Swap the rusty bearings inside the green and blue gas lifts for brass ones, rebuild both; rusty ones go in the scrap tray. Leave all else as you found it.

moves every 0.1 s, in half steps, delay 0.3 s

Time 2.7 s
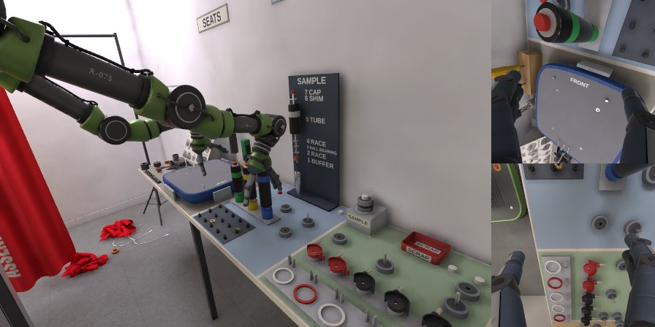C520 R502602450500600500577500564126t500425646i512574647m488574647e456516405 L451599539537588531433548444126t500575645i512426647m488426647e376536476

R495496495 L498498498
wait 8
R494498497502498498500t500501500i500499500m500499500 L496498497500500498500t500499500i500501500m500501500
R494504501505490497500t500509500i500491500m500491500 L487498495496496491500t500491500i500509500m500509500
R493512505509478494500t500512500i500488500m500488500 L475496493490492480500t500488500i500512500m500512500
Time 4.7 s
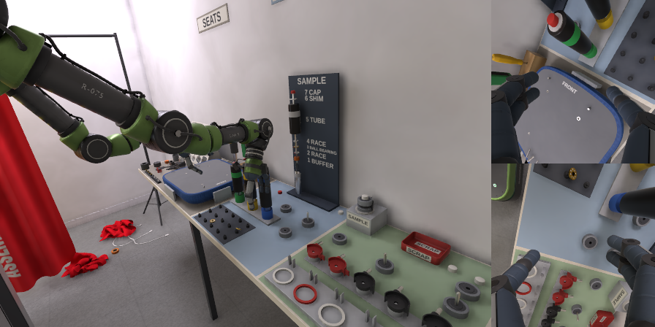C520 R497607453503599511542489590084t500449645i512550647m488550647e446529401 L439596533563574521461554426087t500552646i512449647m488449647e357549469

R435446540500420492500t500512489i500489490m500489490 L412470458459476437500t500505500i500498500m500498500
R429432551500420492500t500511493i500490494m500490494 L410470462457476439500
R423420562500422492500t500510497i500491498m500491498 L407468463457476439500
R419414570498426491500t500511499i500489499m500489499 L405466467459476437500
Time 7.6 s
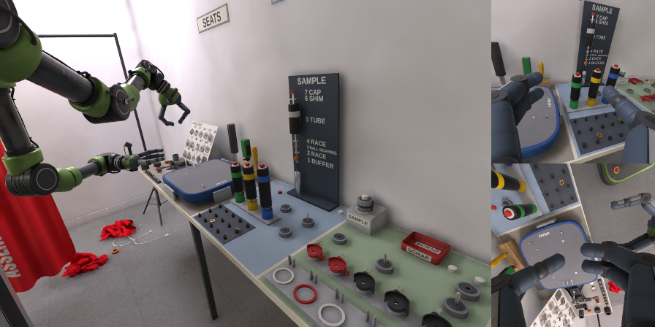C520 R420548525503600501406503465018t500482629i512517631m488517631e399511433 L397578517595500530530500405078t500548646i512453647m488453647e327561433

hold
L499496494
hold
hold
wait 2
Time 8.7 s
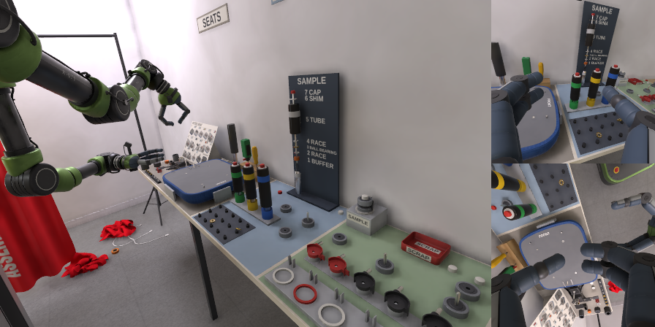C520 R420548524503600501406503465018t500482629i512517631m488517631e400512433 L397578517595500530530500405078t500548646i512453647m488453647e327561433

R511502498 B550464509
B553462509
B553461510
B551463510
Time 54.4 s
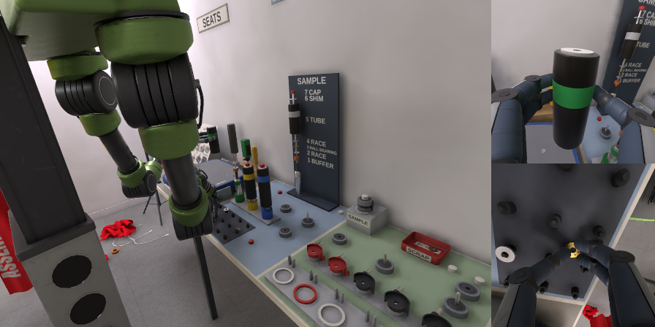C520 R445649497500600500442500418005t500488645i512510647m488511647e453589398 L450574563593500536536500407041t500529645i512471646m488471646e387591474

R500488498
R498478498
R498466498
R498454498
R506438503500502500500
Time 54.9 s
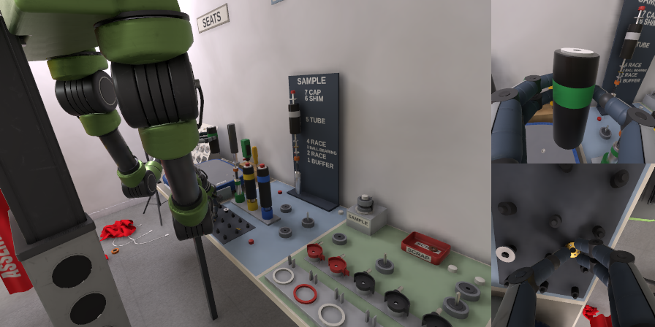C520 R445648497500600500442500418005t500488645i512510647m488511647e453589398 L450574563593500536536500407041t500529645i512471646m488471646e387591474

R513418515500506500500
R527402530500512500500
R538392544500520500500
R548388554500528500500
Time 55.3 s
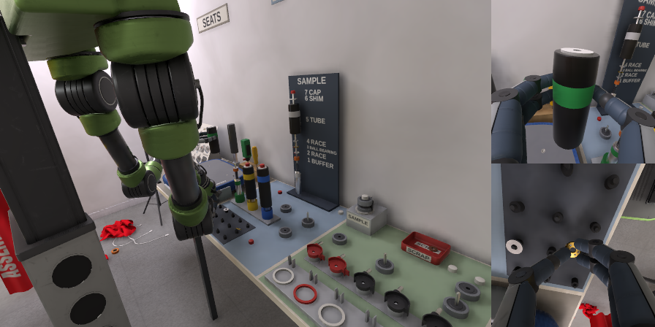C520 R445642497500600500442500418005t500488645i512510647m488511647e453589398 L450574563593500536536500407041t500529645i512471646m488471646e387591474

R553388563500534500500
R556390568500538500500
R558390570500542500500
R560392571500542498500
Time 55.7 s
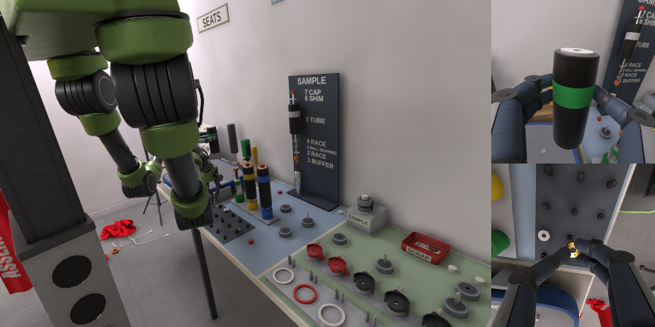C520 R450626503500600500435500424005t500488645i512510647m488511647e454585406 L450574563593500536536500407041t500529645i512471646m488471646e387591474

R561394571500540498500
R561396573500536498500
R563398575502532500500
R560406571502526500500
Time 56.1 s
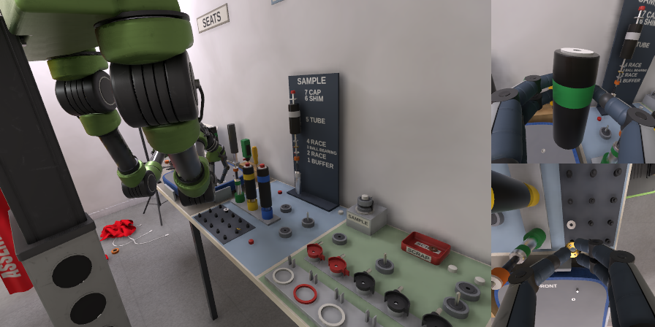C520 R459609515500600500420500440005t500488645i512510647m488511647e455574421 L450574563593500536536500407041t500529645i512471646m488471646e387591474

R555422564
R543446549500508500500
R529474530
R515494515 Lt500462484i500534485m500533486
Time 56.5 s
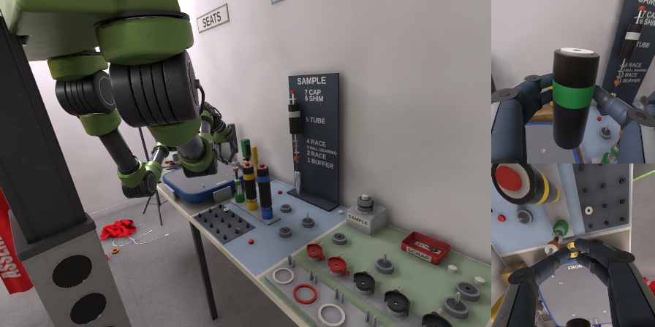C520 R469593527500600500410500456005t500488645i512510647m488511647e458558436 L450575563593500536536500407041t500529645i512471646m488471646e387591474

hold
R502502498
hold
hold
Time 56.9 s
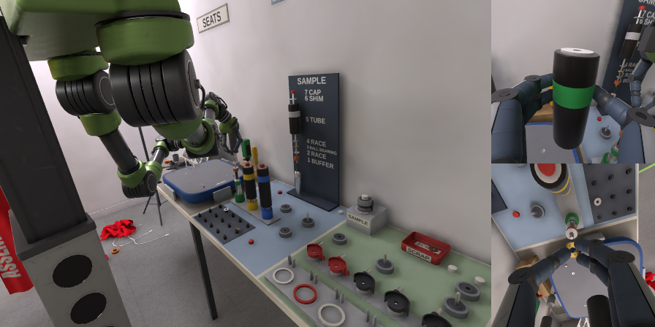C520 R475587534500600499409500460005t500488645i512510647m488511647e460548442 L450575563593500536536500407041t500529645i512471646m488471646e387591474

hold
hold
R499498494
hold
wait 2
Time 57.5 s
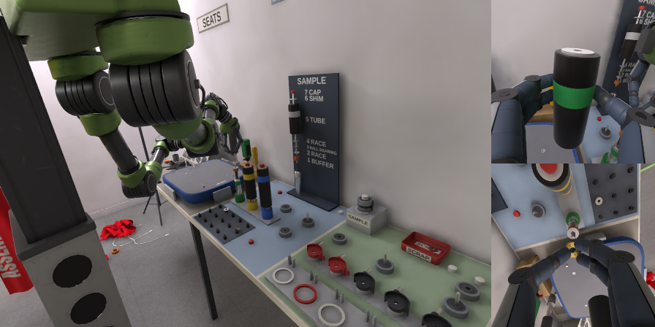C520 R475587535500600500409500459005t500488645i512510647m488511647e460548442 L450574563593500536536500407041t500530645i512472645m488471646e387591474

R499516494
R499534494
R499552494
R499556496
R499552496
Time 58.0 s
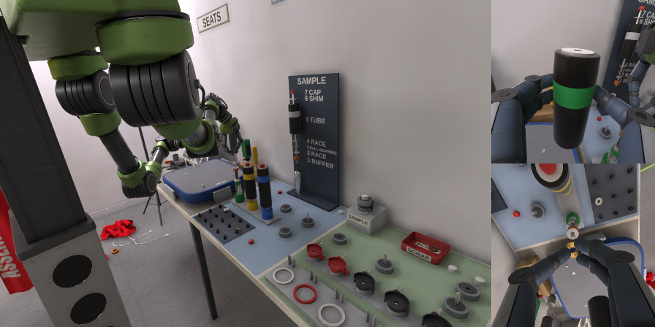C520 R475588534500600500409500459005t500488645i512510647m488511647e460548442 L450574563593500536536500407041t500530645i512472645m488471646e387591474

R499544496
R501536494
R501530494
R501520496
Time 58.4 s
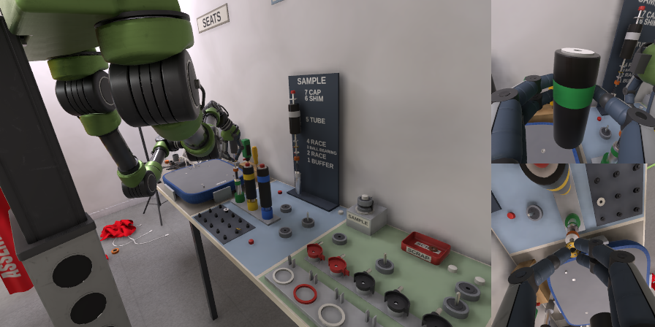C520 R475596534500600499409500459005t500488645i512510647m488511647e460550441 L450574563593500536536500407041t500530645i512472645m488471646e387591474

hold
hold
R499498496
hold
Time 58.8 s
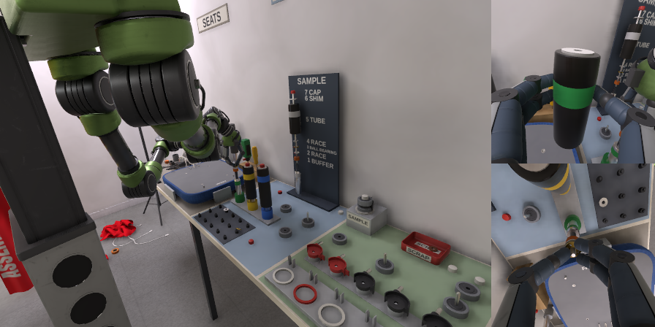C520 R475602534500600499409500459005t500488645i512510647m488511647e460551440 L450574563593500536536500407041t500530645i512472645m488471646e387591474

hold
Rt500508497i500493497m500492497
R501500496t500501498i500500498m500499498
Rt500494500i500507499m500506499
R501498496t500491501i500510500m500509500
R501494496t500491501i500510501m500509501
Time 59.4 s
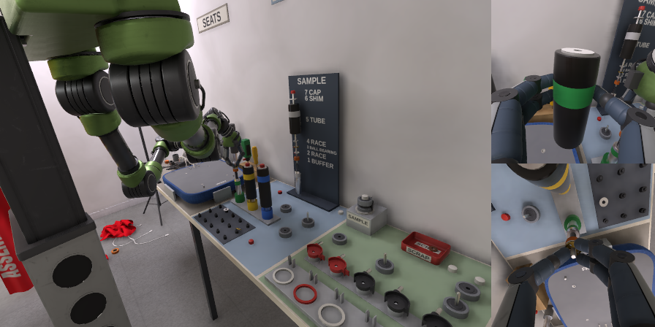C520 R475603534500600500409500459005t500488645i512510647m488511647e460551440 L450574563593500536536500407041t500530645i512472645m488471646e387591474

R499488496i500505501
R499480496t500498500m500502500
R499472496
R499460496
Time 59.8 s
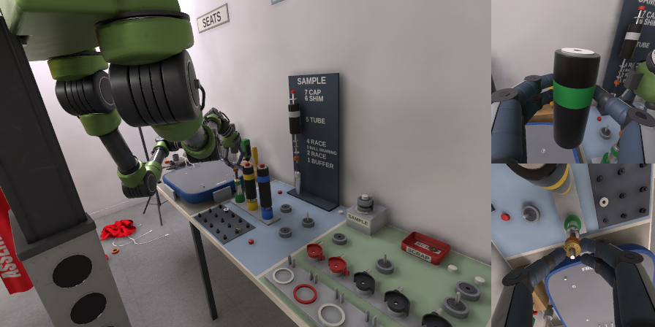C520 R475603534500600499409500459020t500481645i512518646m488518646e460551440 L450574563593500536536500407041t500530645i512472645m488471646e387591474

R499452494
R496462479
R489482461
R480518435
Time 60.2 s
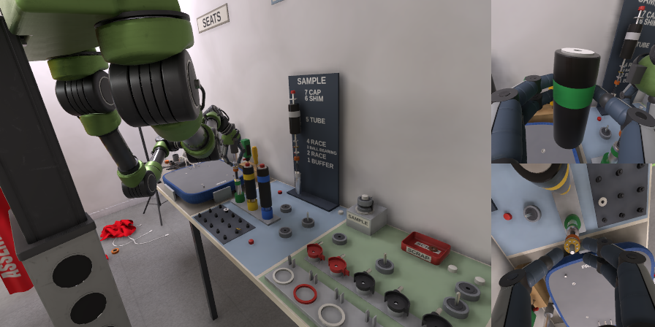C520 R475599534500600500409500459024t500479645i512520647m488520646e460551440 L450574563593500536536500407041t500530645i512472645m488471646e387591474

R471548417
R463576407500498500500
R456594412
R451608427
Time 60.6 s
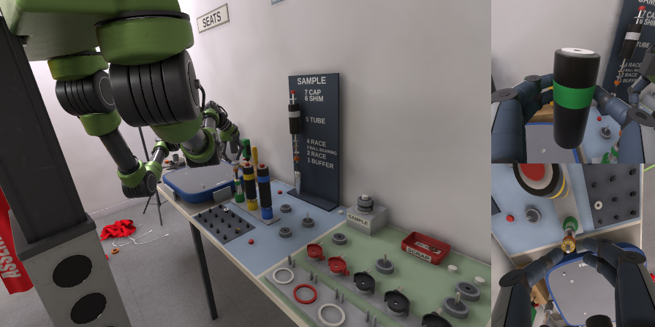C520 R474595531500600500409500459024t500479645i512520647m488520646e460556437 L450575563593500536536500407041t500530645i512472645m488472646e387591474

R449618447500498500500
R453624470 Lt500461483i500533487m500532488
R458622486500498500500
R470604496
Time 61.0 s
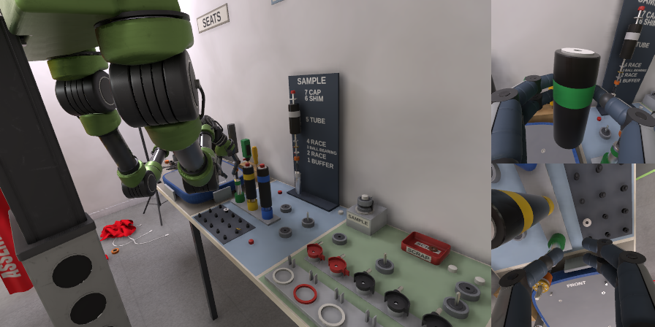C520 R467609516500600500409500459024t500479645i512520647m488520646e457571424 L450574563593500536536500407041t500530645i512472645m488472646e387591474

R482582499
R492548498
R496522497
R498506498
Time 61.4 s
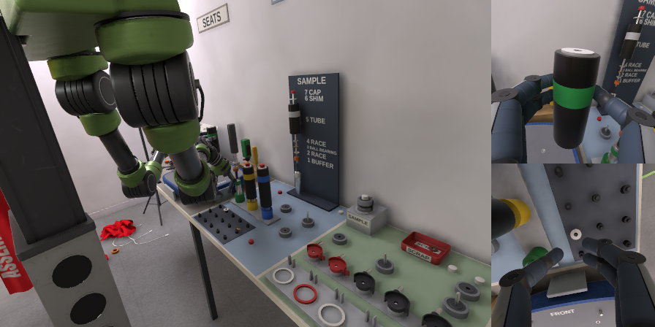C520 R460629513500600500409500458024t500479645i512520647m488520646e454575420 L450574563593500536536500407041t500530645i512472646m488471646e387591474

hold
hold
hold
hold
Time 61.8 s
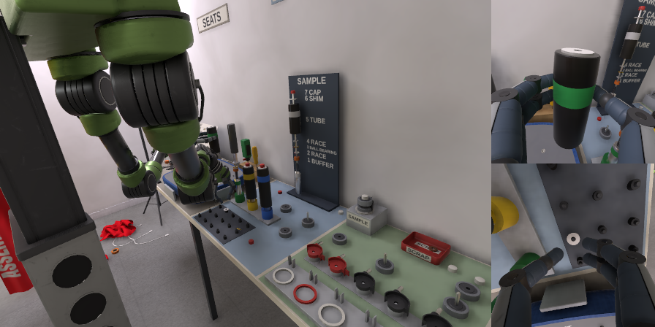C520 R459635513500600500409500458024t500479645i512520647m488520646e454575420 L450574563593500536536500407041t500530645i512472646m488471646e387591474

hold
R500496498
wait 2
R500514498500498500500t500501500i500498500m500499500
R498530498500496500500t500505499i500495499m500496499
R498544498500494500500t500501500i500498500m500499500
R498546498t500505499i500496499m500496499
R498542498t500501500i500499500m500499500
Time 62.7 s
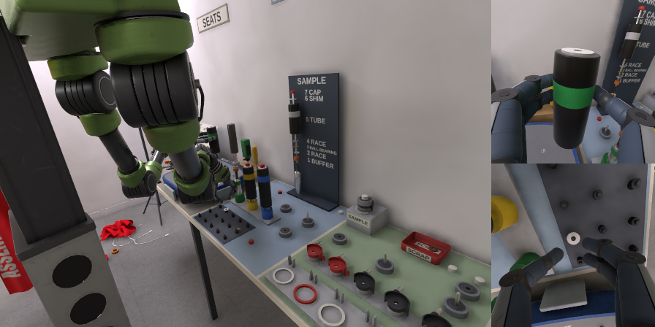C520 R459635514500600500409500458024t500479645i512520647m488520646e454575420 L450574563593500536536500407041t500530645i512472646m488471646e387591474

R500534498t500505499i500496499m500497499
R500522498t500498501i500502501m500501501
Rt500498501
hold
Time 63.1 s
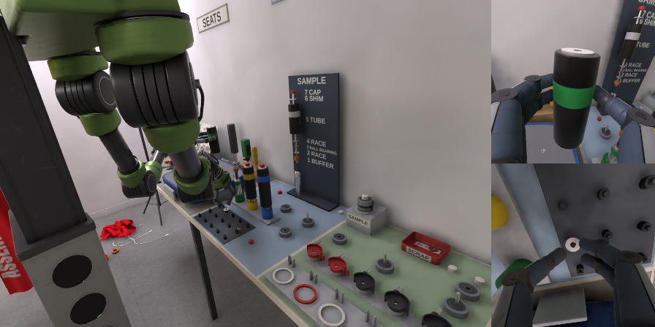C520 R459643514500600500411500455016t500483645i512516646m488517646e454574421 L450574563593500536536500407041t500530645i512472646m488471646e387591474

Ri500501500
hold
hold
R499498496t500505500i500494500m500495500
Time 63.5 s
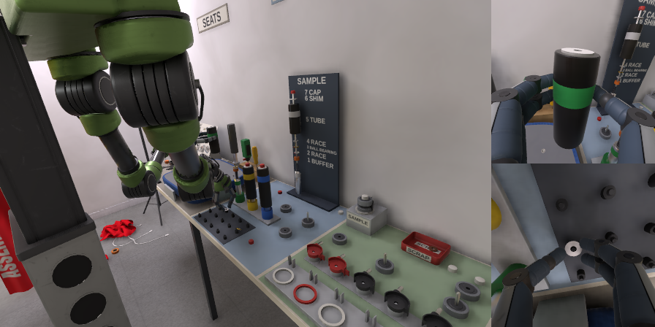C520 R459646514500600500411500455019t500482645i512517647m488517647e454574421 L450574563593500536536500407041t500530645i512472646m488471646e387591474

hold
R499500496t500505500i500494500m500495500
Rt500505500i500494500m500494500
Rt500505500i500494500m500495500
Rt500505500i500499500m500494500
Rt500501500i500497499m500499500
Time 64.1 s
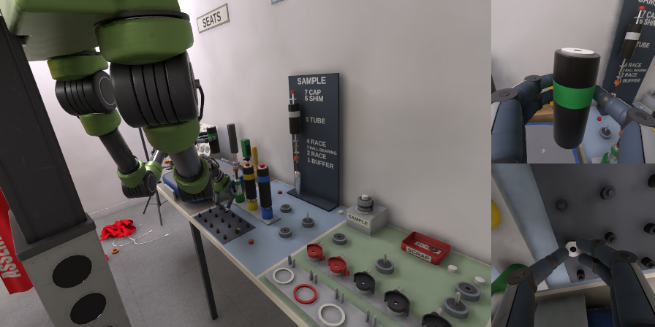C520 R459646514500600500411500455009t500486646i512512647m488513647e454574421 L450574563593500536536500407041t500530645i512472646m488471646e387591474

R501500496t500505497i500494497m500496497
Rt500509495i500491496m500493496
Rt500512494i500489495m500491495
Rm500491496
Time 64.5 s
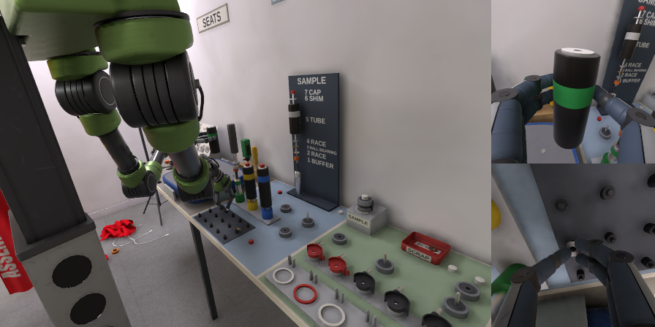C520 R459646514500600500411500455004t500489646i512511648m488510648e454574421 L450574563593500536536500407041t500530645i512472646m488471646e387591474

hold
R501498496
R501494496
R499488496
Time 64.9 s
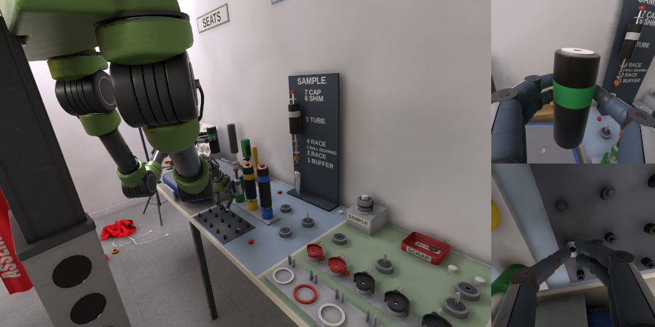C520 R459646514500600500411500455005t500489645i512510647m488510647e454574421 L450574563593500536536500407041t500530645i512472646m488471646e387591474

R498478498
R498466498
R500452498
R498434500
R496414501
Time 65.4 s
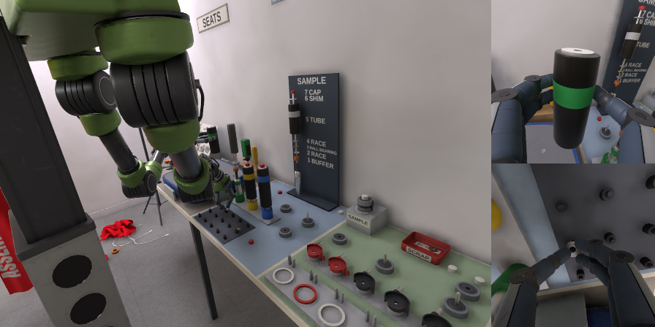C520 R459645514500600500411500455004t500489645i512510647m488510647e454574421 L450574563593500536536500407041t500530645i512472646m488471646e387591474

R495396505500502500500
R497380514
R506370522500504500500
R516366532500504500500
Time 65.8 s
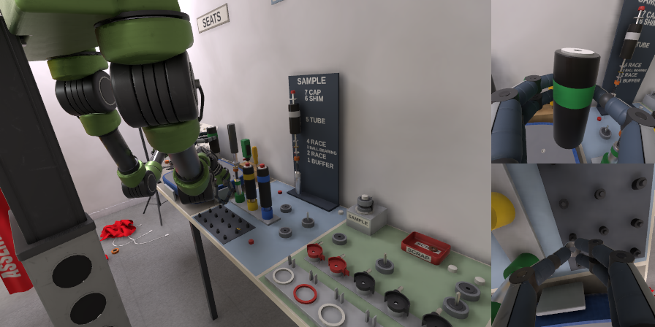C520 R459636514500600500411500455004t500489645i512510647m488510647e454575420 L450574563593500536536500407041t500530645i512472646m488471646e387591474

R527370538500504500500
R536374546500504500500
R547380550500504500500
R554386555500504500500
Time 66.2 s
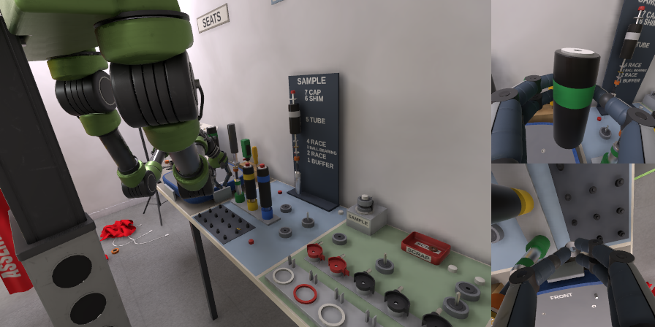C520 R459616517500600500410500457004t500489645i512510647m488510647e454571424 L450574563593500536536500407041t500530645i512472646m488471646e387591474

R558398556500504500500
R559416552
R549444542
R533476527
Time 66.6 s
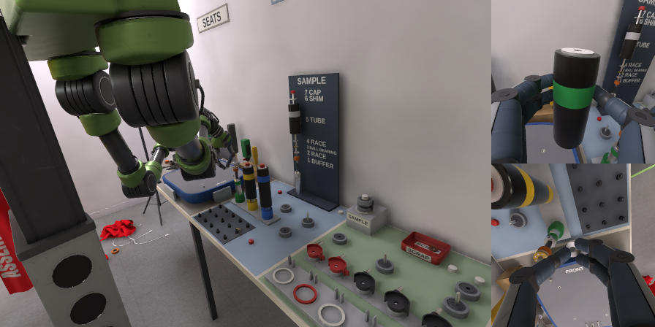C520 R466597526500600500409500459004t500489645i512510647m488510647e456561434 L450574563593500536536500407041t500530645i512472646m488471646e387591474

R518496512
hold
hold
hold
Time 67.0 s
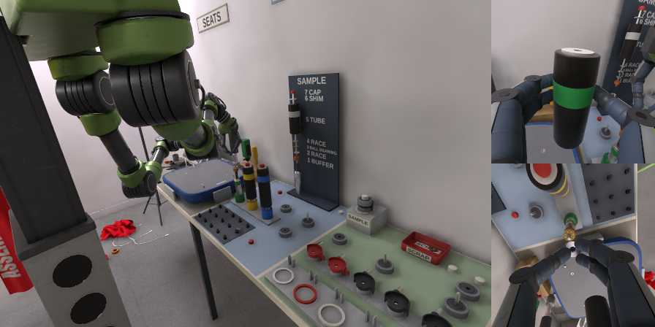C520 R474587534500600500408500460004t500489645i512510647m488510647e460549442 L450575563593500536536500407041t500530645i512472646m488471646e387591474

hold
hold
R498516498
R499534496
R499550496
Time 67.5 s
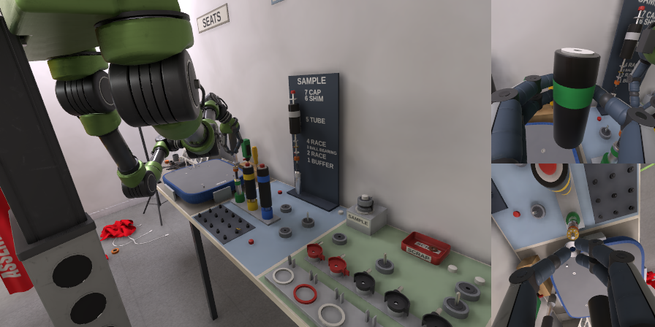C520 R475587534500600500408500460004t500489645i512510647m488510647e460548442 L450574563593500536536500407041t500530645i512472646m488471646e387591474

R499554496
R499548496
R499540496
R501534496
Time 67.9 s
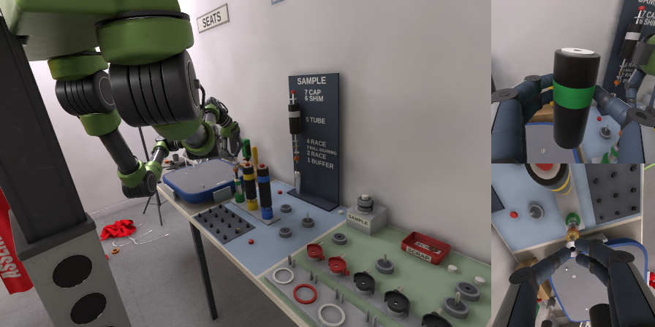C520 R475593535500600500408500460004t500489645i512510647m488510647e460549442 L450574563593500536536500407041t500530645i512472646m488471646e387591474

R501530496
R501520496
hold
hold
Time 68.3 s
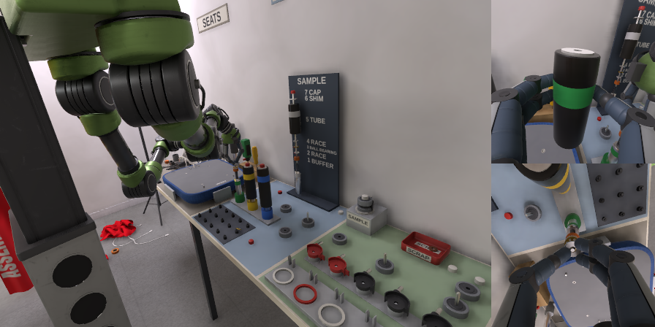C520 R475599535500600500408500460004t500489645i512510647m488510647e460550441 L450574563593500536536500407041t500530645i512472646m488471646e387591474

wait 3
R499500496t500511495
Rt500506497i500494497m500495498
Rt500497499i500503498m500504499
Rt500491500i500509499m500509500
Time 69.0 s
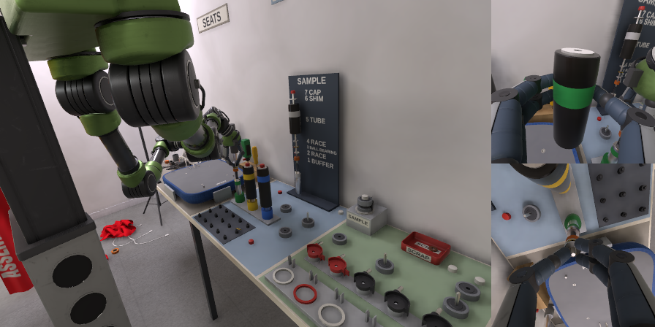C520 R475602535500600500408500460004t500489645i512510647m488510647e460551441 L450574563593500536536500407041t500530645i512472646m488471646e387591474

R501494496t500490501i500510500m500511501
R501490496m500507501
R501482496t500497500
R501472496i500501500
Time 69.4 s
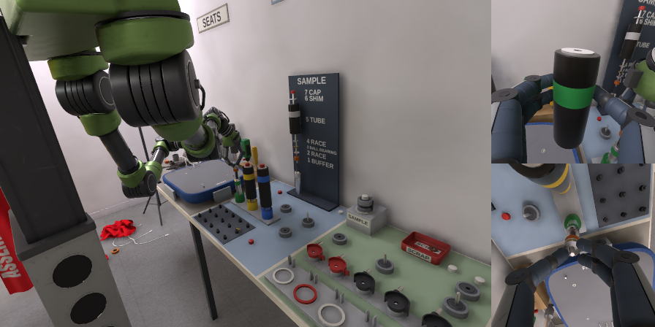C520 R475602535500600500408500460014t500483645i512515646m488515646e460551441 L450574563593500536536500407041t500530645i512472646m488471646e387591474

R499458496
R499448494 L501496494t500461482i500532488
R496444479 L514496480
R494446458 L530496461
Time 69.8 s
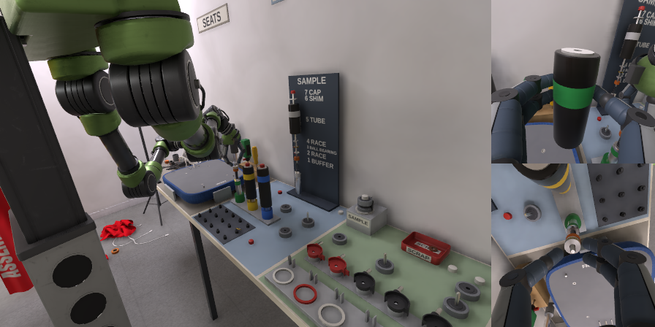C520 R475599535500600500408500460024t500479645i512520647m488520647e460551441 L450574563593500536536500407041t500530645i512472646m488471646e387591474

R491468423 L552498435
R490490394500498500500 L568498413502500500500
R490518372 L579498399
R494536364 L582496394
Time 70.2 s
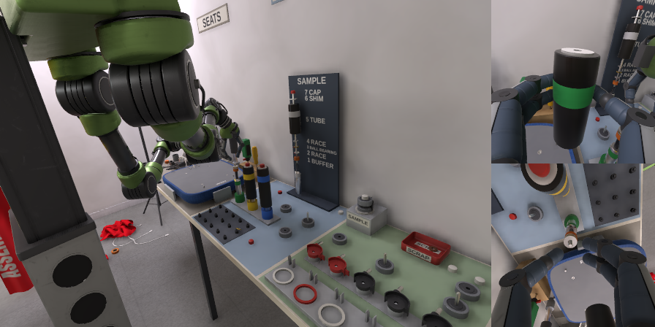C520 R474592533500600500408500460024t500479645i512520647m488520647e460552440 L452574561593500536536500407041t500530645i512471646m488471646e388591472

R496550365498498500500 L579498397
R501558368 L571504408
R505564371498496500500 L552516431
R509568371 L533528456
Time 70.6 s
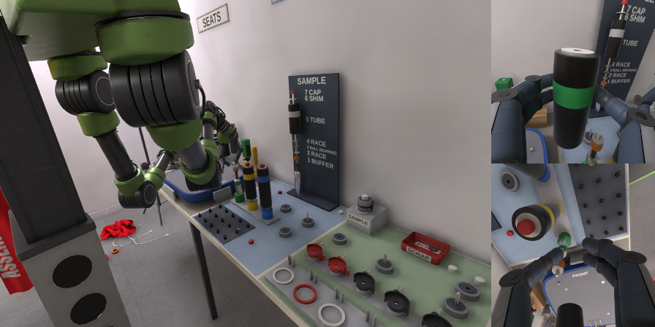C520 R473594512500600501409500459024t500479645i512520647m488520647e460569427 L465575545593500536536501407041t500530645i512471646m488471646e390595460

R514572374 L517524477
R518576377500498500500 L506516489
R521578382500496500500 L501504496500500502500
R525580383
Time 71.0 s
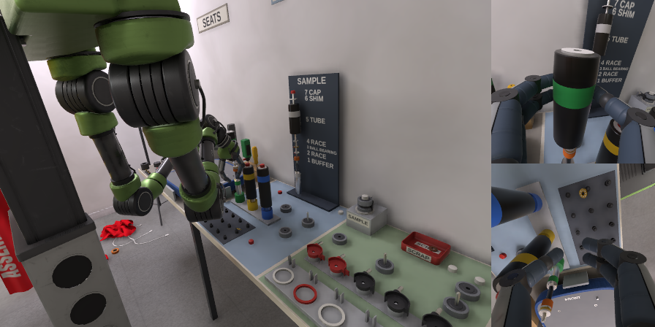C520 R474604492500600500409500457024t500479645i512520647m488520647e460583408 L474578534593500536536501407041t500530645i512471646m488471646e389596451

R530582388
R534584390498498500500
R538586397
R538586408
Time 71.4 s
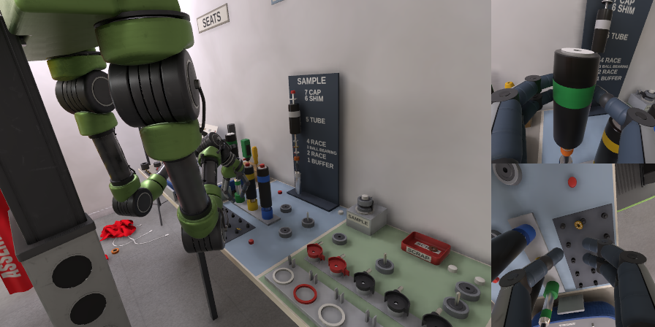C520 R478617473500600501410500456024t500479645i512520647m488520647e462593388 L474579534593501536536500407041t500530645i512471646m488471646e389597450

R532576429
R521562453
R513538474
hold
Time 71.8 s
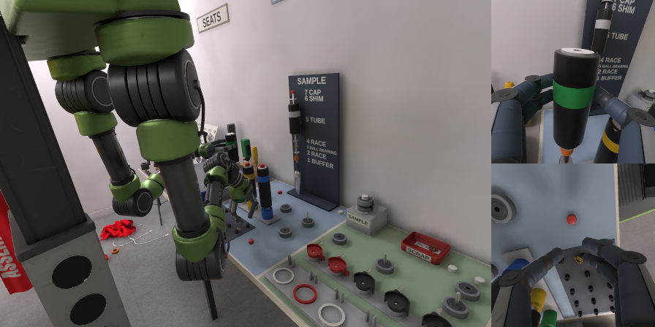C520 R484631458500600500411500455024t500479645i512520647m488520647e462597368 L474579534593501536536500407041t500530645i512471646m488471646e389597450

hold
hold
R498500498
hold
